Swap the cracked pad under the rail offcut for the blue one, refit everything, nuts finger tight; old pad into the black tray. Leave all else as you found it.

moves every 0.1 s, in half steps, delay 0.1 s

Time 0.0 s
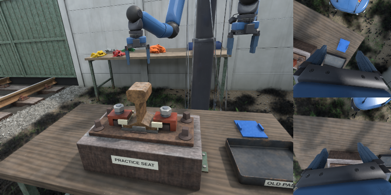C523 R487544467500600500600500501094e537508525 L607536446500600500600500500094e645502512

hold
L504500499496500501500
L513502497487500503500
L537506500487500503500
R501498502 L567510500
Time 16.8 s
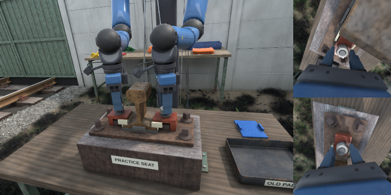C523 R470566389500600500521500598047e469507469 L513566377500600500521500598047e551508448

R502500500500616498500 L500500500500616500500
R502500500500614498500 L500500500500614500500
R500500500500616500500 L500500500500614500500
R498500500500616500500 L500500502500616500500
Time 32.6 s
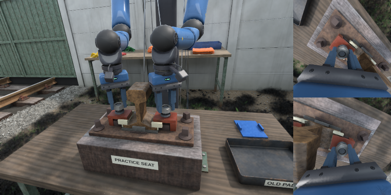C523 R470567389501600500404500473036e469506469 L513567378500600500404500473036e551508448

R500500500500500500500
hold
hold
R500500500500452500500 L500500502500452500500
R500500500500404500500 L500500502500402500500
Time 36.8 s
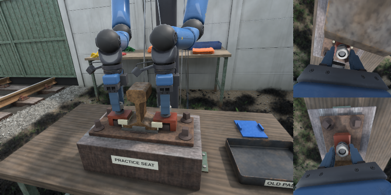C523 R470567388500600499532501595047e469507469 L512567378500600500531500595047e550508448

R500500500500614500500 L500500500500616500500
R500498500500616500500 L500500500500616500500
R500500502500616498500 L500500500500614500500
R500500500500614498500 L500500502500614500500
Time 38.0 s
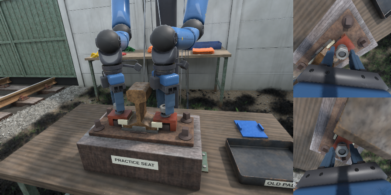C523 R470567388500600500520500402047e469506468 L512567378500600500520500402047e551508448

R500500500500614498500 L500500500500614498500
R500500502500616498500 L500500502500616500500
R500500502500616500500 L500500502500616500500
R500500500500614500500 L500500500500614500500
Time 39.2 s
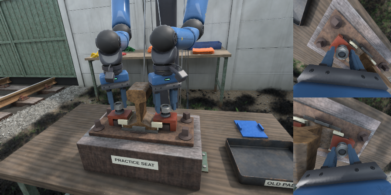C523 R470567388500600499404500473036e469507469 L513567378500600500404500473036e550508448

L500500502500500500490
L500500502500500500490
L500500502500500500490
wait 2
R500498500500452500500 L500500500500452500500
R500498500500402500500 L500500500500402500500
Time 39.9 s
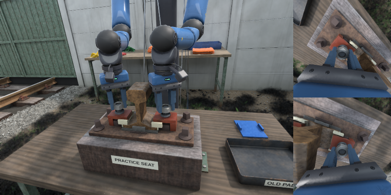C523 R470567388500600500409500460036e469506469 L513567378500600500408500460036e550508448

R500498500500386500500 L498500500498386500500
R500498500498386500500 L498500500500386500500
R500498500498384500500 L498500500500384500500
R500498500499384502500 L498500500500384500500
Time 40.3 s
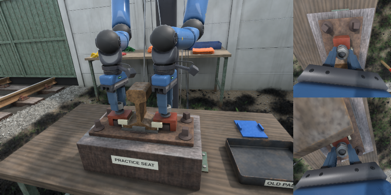C523 R470567388501600500472500404036e469506469 L513567378500600500472500404036e551508448

R500498500499384502500 L498500500500384500500
R500498500499384502500 L498500500500384500500
R500498500498386500500 L498498500500386500500
R500498500498386500500 L500498500500386500500
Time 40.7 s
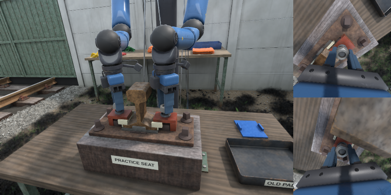C523 R470567389500600500555500417036e469506469 L513567378500600500555500417036e551508448

R500498500498384500500 L500498500500384500500
R500498498498384500500 L500498500500384498500
R500498498498384500500 L500498498500384500500
R500498498498384500500 L500498498500384500500
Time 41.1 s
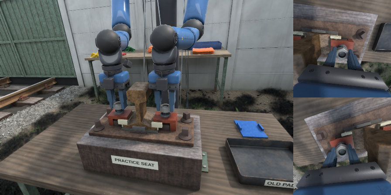C523 R470567389500600500599500489036e469506468 L513567378500600500599500489036e551508448

R500498498498384500500 L500498498500384500500
R500498498498386500500 L500498500500386500500
R500498500498386499500 L500498500500386500500
R500498500498384499500 L500498500500384500500
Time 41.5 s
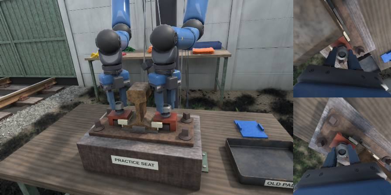C523 R470567389500600500573500569036e469506468 L512567378500600500573500569036e551508448

R500498500498384500500 L500498500500384500500
R500498500498384500500 L500498500500384500500
R500498500498384500500 L500498500500384500500
R500498500498386500500 L500498500500386500500
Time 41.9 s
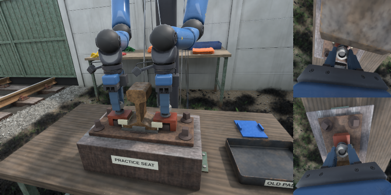C523 R470567388500600500494500600036e469506469 L512567378500600500494500600036e551508448

R500498500498386500500 L500498500500386500500
R500498500498394500511 L500498500500394500511
R500498500498434500500 L500498500500434500500
R500498500500476498500 L500498500500476500500
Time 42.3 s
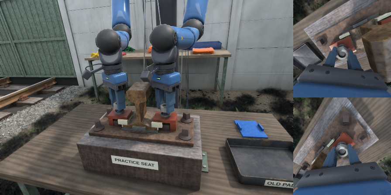C523 R470567388500600500430500572036e469506469 L512567378500600500430500572036e551508448

R500498500500494498500 L500498502500494500500
R500500500498498500500 L500500502
hold
hold
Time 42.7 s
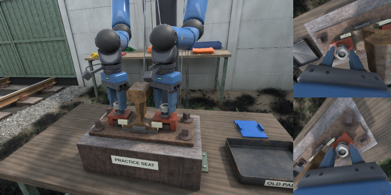C523 R470567388500600499428501569047e469506469 L512567378500600500428500570047e550508448

hold
hold
R500498502502550500500 L502500500500548500500
R500496502502600500500 L502498501500598500500
R502498501500614500500 L502498501500614500500
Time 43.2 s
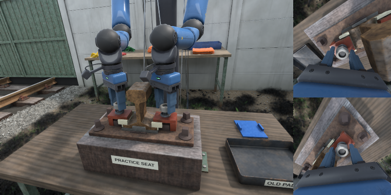C523 R470566388500600500458500591047e469506469 L513567378500600500458500591047e551508448

R502498501500614500500 L500500500500614500500
R500500500500616500500 L500500500500614500500
R500500500500616500500 L500498500500616500500
R500500500500614500500 L500498500500616500500
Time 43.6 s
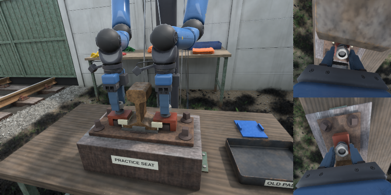C523 R470566389500600500552500585047e469506469 L513567378500600500552500586047e551508448

R500498500500614500500 L500500500500614500500
R500498500500616500500 L500500500500614500500
R500500502500616498500 L500500502500616500500
R500500502500614498500 L500498502500616500500
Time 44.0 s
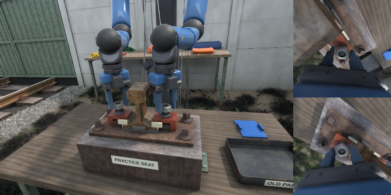C523 R470566389500600500597500526047e469507469 L513567378500600500596500526047e551508448

R500500500502614500500 L500498500500616500500
R500498500502616500500 L500500500500616500500
R500498500500616500500 L500500500500614500500
R500500500500616500500 L500500500500614500500
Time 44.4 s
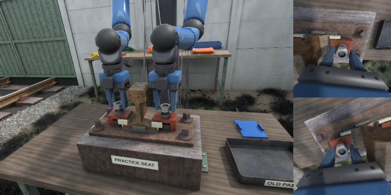C523 R470566389500600500582500443047e469506469 L513567378500600500582500443047e551508448

R500500500500614500500 L500498500500614500500
R500498500500614500500 L500498500500616500500
R500498502500616500500 L500500502500616500500
R500500502500616500500 L500500502500616500500
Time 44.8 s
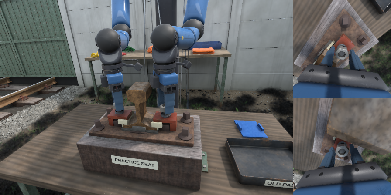C523 R470566388500600500509500400047e469506469 L513567378500600500509500400047e551508448

R500500500500616500500 L500500500498616500500
R500500500500614500500 L500500500498614500500
R500500500500614500500 L500500502500614500500
R500500500500614500500 L500498500500614500500
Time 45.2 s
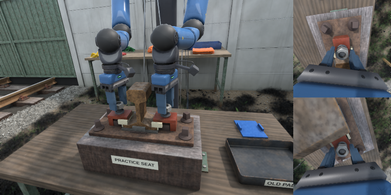C523 R470566389500600500422500437047e469506469 L513567378500600500422500437047e551508448

R500498500500606500460 L500498500500604500460
R500498500500566500460 L500500500500566500460
R500500502500524500460 L500500500500526500460
L500498500498506500460
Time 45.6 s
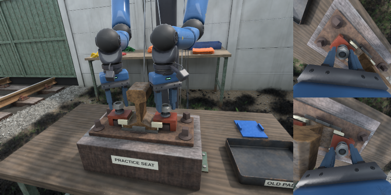C523 R470566389500600500404500473047e469506469 L513567377500600501404500473036e551508448

hold
R500498500500500500464
hold
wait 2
R500498500500454500500 L500498502500454500500
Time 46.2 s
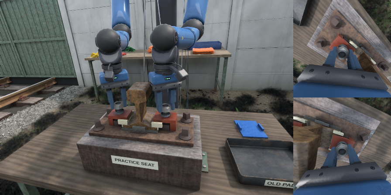C523 R470566389500600500405500469036e469506469 L513567377500600500405500469036e551508448

R502498500500408500500 L500498502500408500500
R502498500500394500500 L500498502500392500500
R502498500500392500500 L500498502500392500500
R502498500500392500500 L500498502500392500500
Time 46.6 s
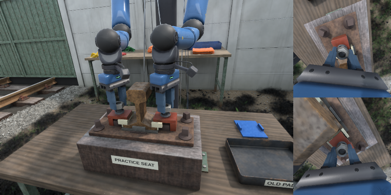C523 R470566389500600500447500415036e469506468 L513567378500600500448500415036e551508448

R502498500500392500500 L500498500500392500500
R502498500500390500500 L500498500500392500500
R502498501500390500500 L500498500500390500500
R502498501500392500500 L500498500500390500500
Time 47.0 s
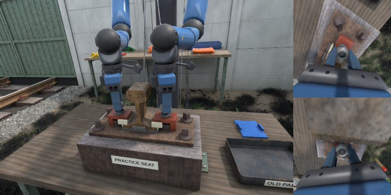C523 R470566388500600500527500404036e469506468 L513566378500600500527500404036e551508448

R502498501500392500500 L500498500500392500500
R502498501500390498500 L500498500500392500500
R502498501500390498500 L500498500500390500500
R502498501500392500500 L500498500500390500500
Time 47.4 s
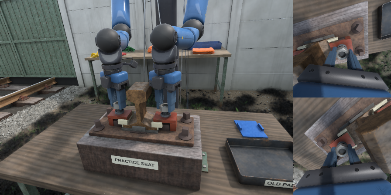C523 R470566388500600500589500454036e469506468 L513566378500600500589500454036e551508448

R502498501500392500500 L502498500500392500500
R500498502500392498500 L502498500500392500500
R500498502500390498500 L502498500500392500500
R500498502500390500500 L502498500500392500500
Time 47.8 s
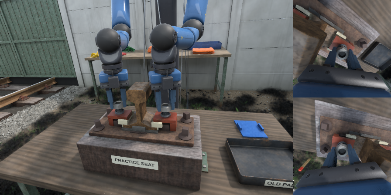C523 R470566388500600500594500534036e469506469 L512566378500600500594500534036e551508448

R500498502500392500500 L502498500500390500500
R500498502500392500500 L502498500500390500500
R500496502500390500500 L502498500500390500500
R500496502500392500500 L502498500500392500500
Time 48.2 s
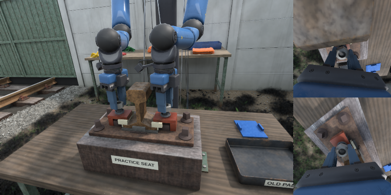C523 R470566388500600500539500592036e469506469 L512566378500600500539500592036e550508448

R500496502500392500500 L502498500500392500500
R500496500500390500500 L502498500500390500500
R500496500500390500500 L502498500500390500500
R500496500500392500500 L502496501500392500500
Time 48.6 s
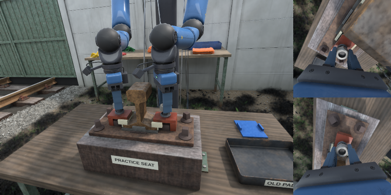C523 R470566389500600500450500587036e469506469 L512566378500600500450500587036e550508448

R500494500500400500500 L502496501500398500500
R500492500500436500500 L502492501500436500500
R500488500 L502488501500478500500
hold
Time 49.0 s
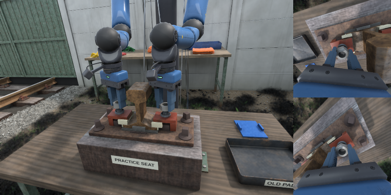C523 R470565388500600500421500562036e469506469 L513565378500600500421500561036e551508448

R500496502500500500500
hold
hold
R500484502 L500484502
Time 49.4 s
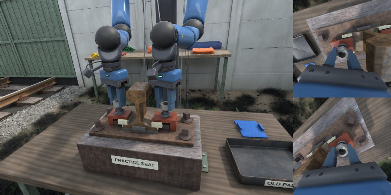C523 R470564388500600500421500562036e469506469 L513565378500600500421500561036e551508448

R500468502 L500468502
R496462509500502500500 L506462507500508500500
R489466521500506500500 L515464517500522500500
R473480546500514500500 L534478535500550500500
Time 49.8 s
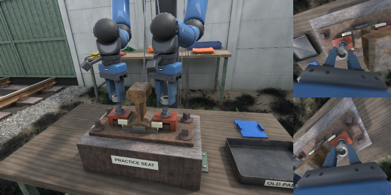C523 R469558391500600500423500563036e469508470 L514558379500600500426500567036e552509449

R456492571500522500500 L551492555500578500500
R446498588500528500500 L561500567500594500500
R444502595502530500500 L564502572500600500500
R442520595502528500500 L566518572500602500500
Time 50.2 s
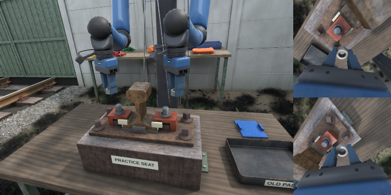C523 R458557408501600500437501577036e466515486 L527557392499600500483500599036e560516463

R443542593500528502500 L565542570500600500500
R446570588500528502500 L562572565500596498500
R450594581500526500500 L557594560500590498500
R453606576502524500500 L554604558500586500500
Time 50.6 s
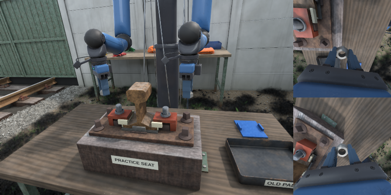C523 R446571428501600500454501589036e466520505 L540572407500600500553500585036e570520481

R453606574500524502500 L554606556500582500500
R454608572500522502500 L551608555500580500500
R460612568500520500500 L546610550500574498500
R473612546500514500500 L532612535500552498500
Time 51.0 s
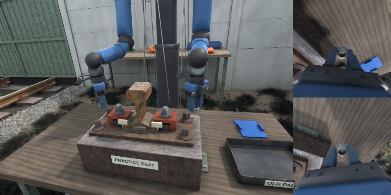C523 R436596443501600500470500595036e468521515 L551596419500600500592500540036e574520493

R484608527500508502500 L520608520500530500500
R492578508 L508576508500514500500
R496544501 L502542501
R500516498498500500500 L500516498
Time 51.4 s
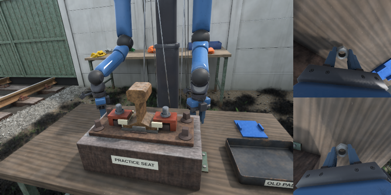C523 R434613447500600501473500596036e466520512 L554614421500600500596500527036e573521491

hold
hold
hold
R500510500 L500508502
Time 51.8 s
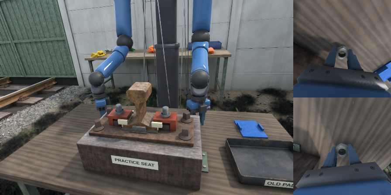C523 R434614447500600500473500596036e466520512 L554614421500600500596500527036e573521491

R498520499 L500520502
R498522499 L498524500
R498520499500500502514 L498520499500498502514
R500514500 L500512500
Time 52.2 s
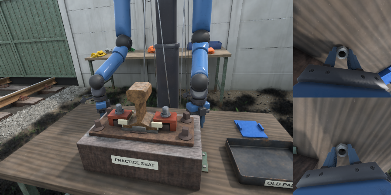C523 R434619447500600500473500596036e465520509 L554619421500600501596500528036e573521488

L502504501500500500500
R500500502
L500502500
R500500500
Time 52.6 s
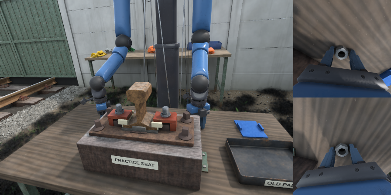C523 R434619447499600500473500596050e464520509 L554620422500600500596500528050e572521488

hold
hold
L500498500
hold
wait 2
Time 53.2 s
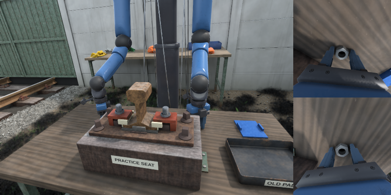C523 R434619447499600500473500596050e464520509 L554620421500600500596500528050e572521488

R500488500 L500488500
R500470500500500498504 L500470500500500500504
R500434500 L498434500500502500500
R503402495500502500500 L495402497500506500500
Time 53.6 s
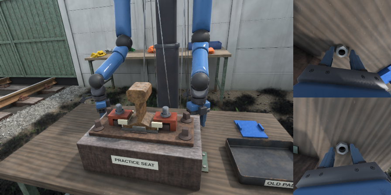C523 R434612446500600500473500596050e466520512 L554612421500600500596500527050e573521492

R516384475500506500500 L483384484500526500500
R529380453500510500500 L469380467500548500500
R539386434502516500500 L454386448500566500500
R546394420502520500500 L445394438500580500500
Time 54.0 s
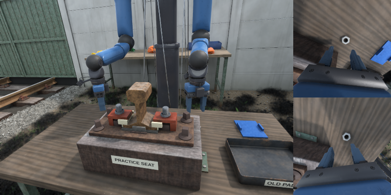C523 R439587438500600500481500598054e467520513 L548587415500600500600500495054e573521490

R550396413502522500500 L440394435500586500500
R552398414500522498500 L440398435502586500500
R558410411500522498500 L438410433502592500500
R561428406500524498500 L435428430500598500500
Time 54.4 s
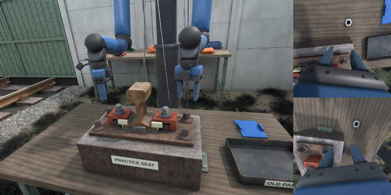C523 R451565419500600500497500600054e465518497 L534565401500600500575500434054e566519473

R562458402500526500500 L432460427500602500500
R562486402502526500500 L429488425500602500500
R560504404500524498500 L432504429500598500500
R554510412500522498500 L440510435499590502500
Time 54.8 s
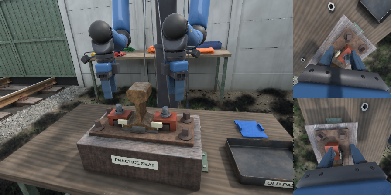C523 R464560397500600501517499599054e467511477 L519560385501600501508501400054e555512455

R537508441500516498500 L460508457499564502500
R519504470498508499500 L478504479498534500500
R508502492 L490502492498514500500
R504498499
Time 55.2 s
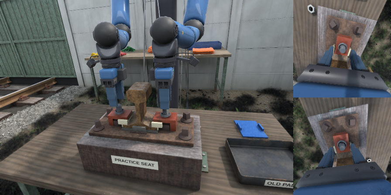C523 R470562389501600500524499597054e469506469 L513562378500600500476500403054e551508448

L500498500500502500500
hold
R500502498
hold
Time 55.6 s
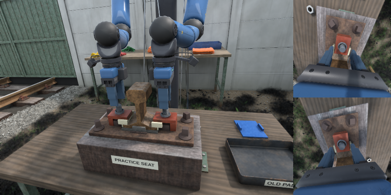C523 R470562389501600500524500597054e469506469 L513562378500600500475500403054e550508448

hold
hold
hold
L500500502
